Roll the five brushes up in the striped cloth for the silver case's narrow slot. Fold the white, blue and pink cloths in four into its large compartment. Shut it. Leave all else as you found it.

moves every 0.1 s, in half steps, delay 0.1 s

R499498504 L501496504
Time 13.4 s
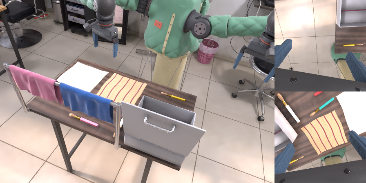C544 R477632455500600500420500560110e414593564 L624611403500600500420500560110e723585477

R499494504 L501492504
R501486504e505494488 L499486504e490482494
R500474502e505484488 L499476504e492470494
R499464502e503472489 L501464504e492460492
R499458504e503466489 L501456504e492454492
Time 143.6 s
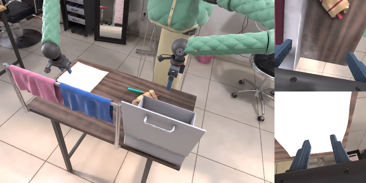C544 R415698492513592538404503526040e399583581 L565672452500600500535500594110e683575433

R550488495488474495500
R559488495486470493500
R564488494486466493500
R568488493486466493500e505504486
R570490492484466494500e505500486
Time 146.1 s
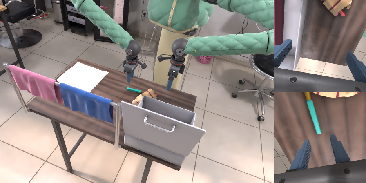C544 R512698483500600500462500408040e418584546 L565672452500600500535500594110e682575432

R534516497
R527512499500498500500
R515506500500498498500
hold
hold
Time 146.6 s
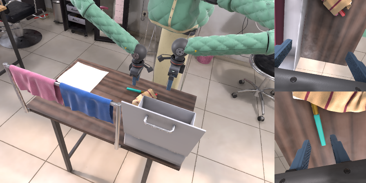C544 R519702481501600500465501407040e423589540 L565672452500600500535500594110e682575432

hold
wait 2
R499496504
R497496505
hold
hold
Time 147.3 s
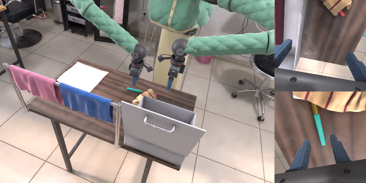C544 R519701482501600500465501406040e423589540 L565672452500600500535500594110e682575432

hold
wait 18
R500500502
R500514502
R501530504
R499542504e512530491
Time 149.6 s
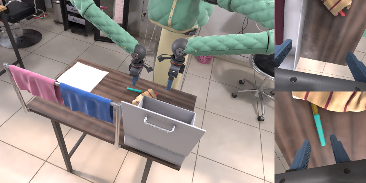C544 R519703482501600500465501406040e423590540 L565672452500600500535500594110e682575432

R499548502e515532488
R500552502
R500550502
R499540502
R499528504
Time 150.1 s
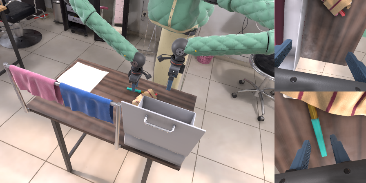C544 R519716481501600501465501406040e425598539 L565672452500600500535500594110e682575432

R500514502
hold
hold
hold
R499496504500500500495
hold
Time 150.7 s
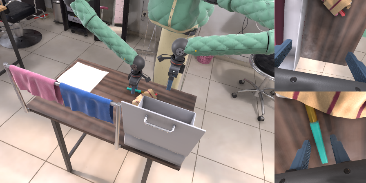C544 R519720482501600500465501406040e426601539 L565672452500600500535500594110e682575432

hold
R500498502498500500495
hold
R500498502500500500495
hold
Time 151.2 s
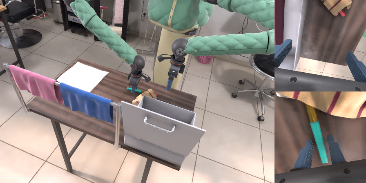C544 R519720482501600500465500406025e426601539 L565672452500600500535500594110e682575432

R500496502500500500495
hold
R499498502500500500495
R499498502
R501498504500500500495
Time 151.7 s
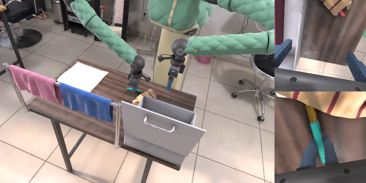C544 R519720482501600500465501406015e426601539 L565672452500600500535500594110e682575432

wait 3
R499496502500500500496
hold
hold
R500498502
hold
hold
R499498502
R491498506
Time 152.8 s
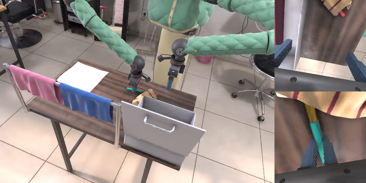C544 R519720482501600500465501406013e426601539 L565672452500600500535500594110e682575432

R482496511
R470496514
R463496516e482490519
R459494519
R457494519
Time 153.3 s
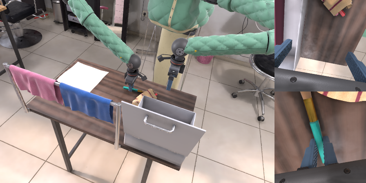C544 R512720484501600500465501406013e422600543 L565672452500600500535500594110e682575432

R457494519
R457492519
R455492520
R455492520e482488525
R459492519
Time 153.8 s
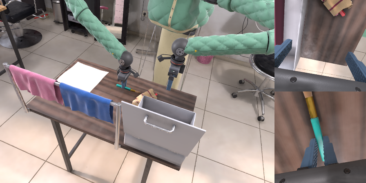C544 R501719489501600500465501406013e415596551 L565672452500600500535500594110e682575432

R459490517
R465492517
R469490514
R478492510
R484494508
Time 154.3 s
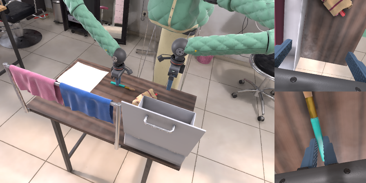C544 R491717492501600500465501406013e410593559 L565672452500600500535500594110e682575432

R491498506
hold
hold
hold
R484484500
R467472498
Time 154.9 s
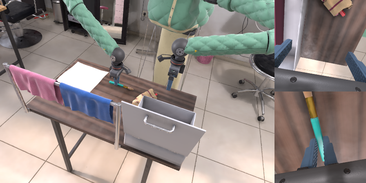C544 R490717493501600501465501406013e409592561 L565672452500600500535500594110e682575432

R447464495498500500500e488472519
R433464490e486468524
R421474481e488478524
R411488473
R400492466
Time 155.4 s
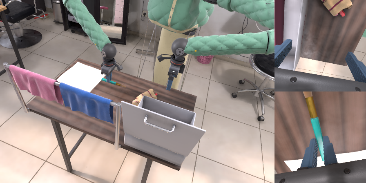C544 R475709490500600500465500406013e404585568 L565672452500600500535500594110e682575432

R399494462500500502500
R398494456e500502500
R399496452e501504498
R400494449e505510488
R400494447e507516486
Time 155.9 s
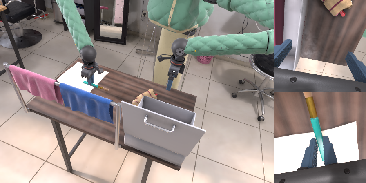C544 R449709478500600501465501406013e402583573 L565672452500600500535500594110e682575432

R400496447e510520481 L501498504
R404496448e512522476
R409498449e516528467
R415500450e518532466
R424506453e522536464
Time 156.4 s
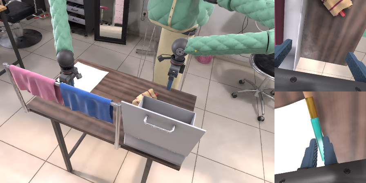C544 R423709463500600501465501406013e404586570 L565672452500600500535500594110e682575432

R433520457e526546458
R453534469e528552456
R471542483e526552463
R488540495e522546472
R496530501e518534481
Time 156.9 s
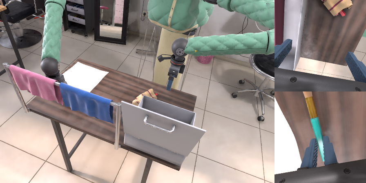C544 R408715453500600501465501406013e408595563 L565672452500600500535500594110e682575433

R501516504
hold
hold
hold
R500502502500500500522
